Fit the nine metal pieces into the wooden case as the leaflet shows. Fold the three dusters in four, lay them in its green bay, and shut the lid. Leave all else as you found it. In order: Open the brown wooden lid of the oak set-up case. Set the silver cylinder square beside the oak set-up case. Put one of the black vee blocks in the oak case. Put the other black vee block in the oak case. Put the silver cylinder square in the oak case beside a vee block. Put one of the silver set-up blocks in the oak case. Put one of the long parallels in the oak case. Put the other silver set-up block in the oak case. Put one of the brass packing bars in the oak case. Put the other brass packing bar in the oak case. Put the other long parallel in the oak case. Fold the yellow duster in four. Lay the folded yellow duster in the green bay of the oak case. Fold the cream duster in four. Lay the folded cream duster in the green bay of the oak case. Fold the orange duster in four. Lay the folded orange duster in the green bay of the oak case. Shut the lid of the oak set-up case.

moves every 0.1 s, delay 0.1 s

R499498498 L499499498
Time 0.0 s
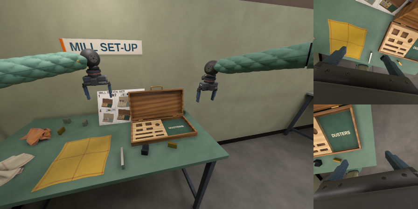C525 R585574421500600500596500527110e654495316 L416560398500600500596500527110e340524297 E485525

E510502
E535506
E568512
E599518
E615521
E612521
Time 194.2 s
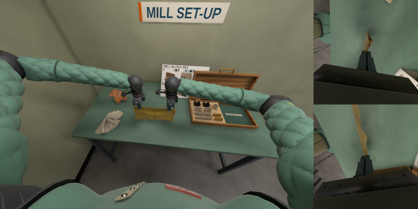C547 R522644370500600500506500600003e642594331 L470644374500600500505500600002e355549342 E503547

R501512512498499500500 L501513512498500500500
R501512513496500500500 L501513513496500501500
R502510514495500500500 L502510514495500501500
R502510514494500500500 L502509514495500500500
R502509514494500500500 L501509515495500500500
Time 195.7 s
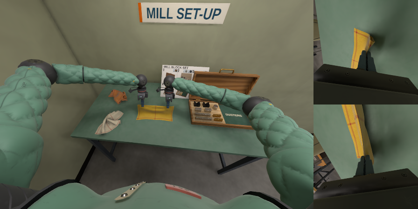C547 R523663392499596471505529596002e629601337 L472664396499596472505528596002e371562352 E503547

R501511512493500500500 L501511512493500501500
R502510512493500500500 L501510513493500500500
R502511512493500500500 L501511512494500500500
R501511512493500500500 L501511512493500500500
R501511512493500500500 L501510512493500501500
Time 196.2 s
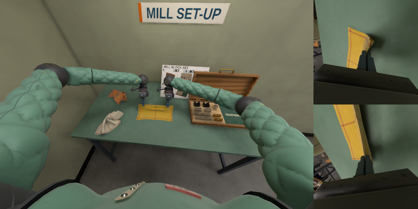C547 R523670399498591459504541591002e621604340 L472670403498591460505540591002e379568356 E503547

R501511512493500501500 L501511513493500501500
R502511512494500500500 L502511512493500501500
R501510512494500500500 L501510512493500501500
R501509511494500500500 L501509510494501501500
R501507508495500500500 L501508508496501500500
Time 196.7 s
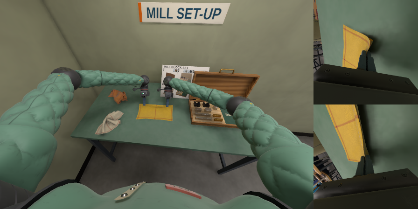C547 R524676405498586448504552585002e612607343 L472676409497585448504552585002e389575359 E503547

R501505505496500500500 L500506506497500500500
R501503503 L500503503498500500500
R501501501499500500500
L501499499499500501500
hold
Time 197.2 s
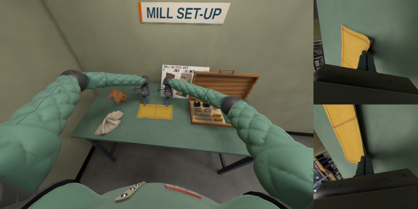C547 R524680408497582443504557582003e606608344 L473680412497582443505557582002e394579360 E503547

hold
hold
hold
R500499499500500500518 L500498499500500500518
hold
hold
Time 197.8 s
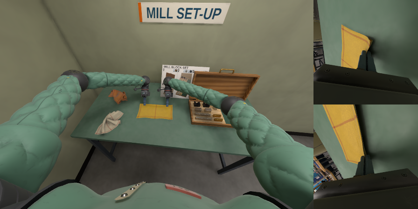C547 R524680409497582443504557582008e606608344 L473680413496582442505558582006e395579360 E503547

hold
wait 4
R501495501502500500500e493497506 L500496501502500500500
R501491504505500500503 L500492504505500499503e506497504
R501486507508500500500 L500487507508500499500
R500483508510501500506 L500482509510500499503
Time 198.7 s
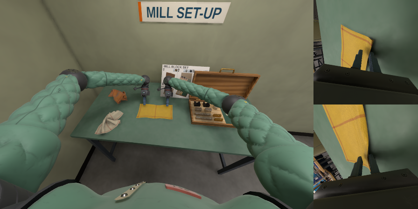C547 R524677410498584445504555583021e608606345 L473678413497583445505555583022e394577360 E503547

R499481506512502499500 L497479505512500499500
R499481503513504499506 L492478501513499499503
R497482498513507498500 L486477494513499499500
R496483493513509497505 L482479487511500500500
R495485490513510497500 L479480484510500500500
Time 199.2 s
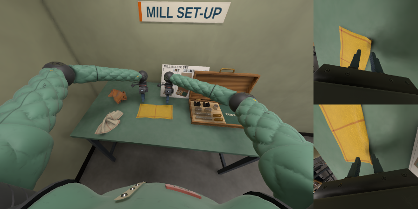C547 R523669412497593464510537593033e615601344 L470668415499593463505537593028e382566357 E503547

R495485490512510498505 L479481484509500500505
R496485490512510498500e509494498 L479481484509500499500
R496485490512510497506 L481481484509500499500
R495486490512510497500 L480480484510500500500
R494487490511510497503 L480480484510500500505
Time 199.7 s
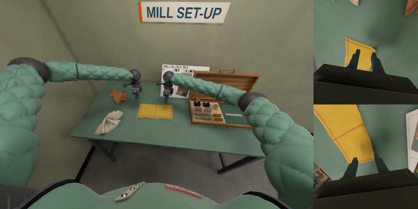C547 R521662408497599486529514595048e625598341 L459659408500598480505520598033e364558348 E503547

R494489491509511498500 L480479484509500500500
R494493492506513499500 L480480483509500499500e476490481
R493497493503514499500 L481481482508500499500e477490480
R493498494501515500500 L480483480507500500504
R492500494500516500500 L480487477
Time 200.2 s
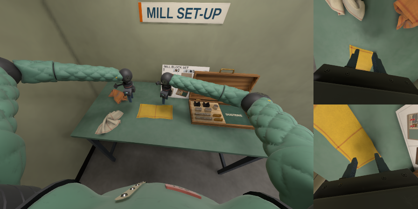C547 R517658405500600500548500588052e627598340 L448650400501600497505503600038e349551336 E503547

R492501494500516500503 L481490475
R491501494500516500500 L481491473500500500500
R491501494500516500504 L481492473500500500504
R491501494500516500500 L481492472
R491500494500516500500e491507503 L482492472e485498480
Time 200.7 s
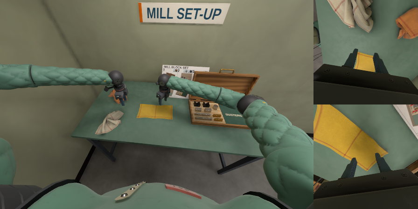C547 R513660402500600500571500570056e624602340 L438645388501600500505499600046e336550323 E503547

R492501494500516500500e490508503 L482491472
R492501494500516500500 L482491473500500500503
R492501495500515500503 L484493476
R491501494500515501500 L487494480
R491501494500516501500 L490495485
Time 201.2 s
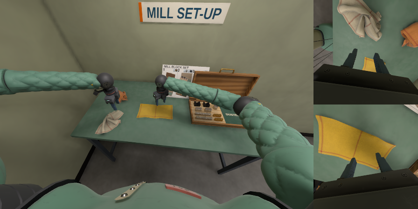C547 R508660400500600500588500547058e620605341 L429641375501600501505499600049e326548309 E503547

R491501495500516500500 L493496489
R491501495500516500500 L497497494
R491501494500516500500
R491501494500516500503
R491501495500515500500
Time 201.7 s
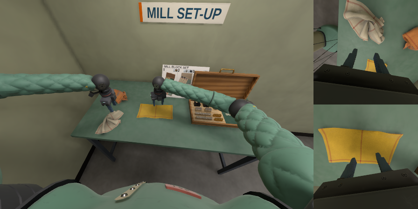C547 R503661398500600500598500520059e617610341 L425640371501600500505500600049e324549304 E503547

R493501495500514500500e489506502
R494500495500512500500
R496499496500509500500
R497499497500506500500
R499499498
